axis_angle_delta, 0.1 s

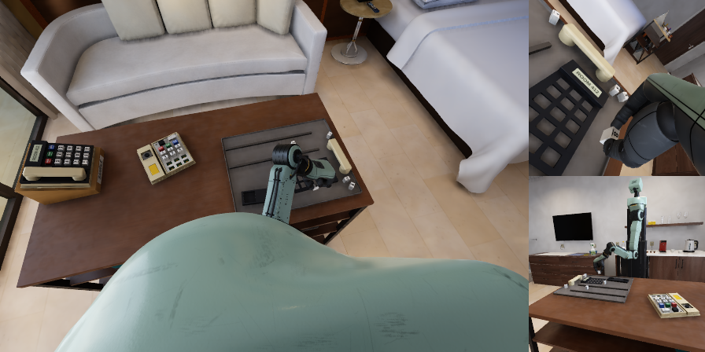R 395 -347 880, -18 -4 -98, -2 -100 4, 6, tips 20 38 148, 21 73 150, 8 52 81, -13 49 72. Base. Head -20 60. Camera 92 -23 1646, 46 -17 -87, -35 -94 0

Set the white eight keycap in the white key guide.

position: 1.9 2.8 2.1; rotation: 0.07 0.09 0.99 13.0; gripper: 0.0; thumb: 0.1 1.1 -0.3; index: 0.2 -1.1 -0.3; middle: 0.0 0.0 -0.3; ring: 0.0 0.1 -0.3
